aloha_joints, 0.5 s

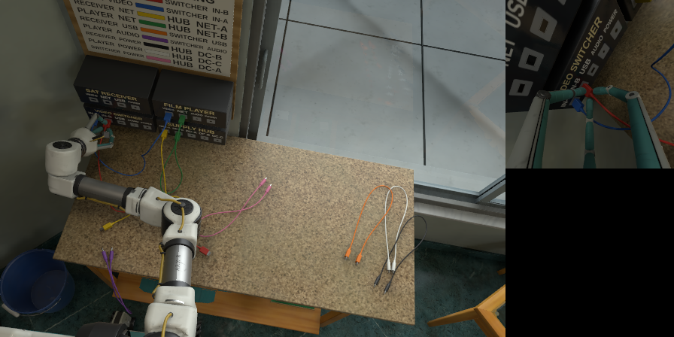R joints 63 -1 -89 79 15 -83 -92, 711 166 186, 74 -4 -67, -67 3 -74, 17, tips 0 -15 200, 13 7 200, -13 7 199. Torso joints 453. Base. Camera 21 -298 1419, 45 -3 -89, 11 -99 8
[1.104, -0.017, -1.555, 1.386, 0.258, -1.453, -1.598, 0.10, 0.000, -0.015, 0.200, 0.013, 0.007, 0.200, -0.013, 0.007, 0.199, 0.453, 0.000, 0.000, 0.000]

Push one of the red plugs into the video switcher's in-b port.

[1.102, -0.017, -1.556, 1.384, 0.256, -1.449, -1.598, 0.00, 0.000, -0.015, 0.200, 0.006, 0.003, 0.200, -0.005, 0.003, 0.200, 0.453, 0.000, 0.000, 0.000]
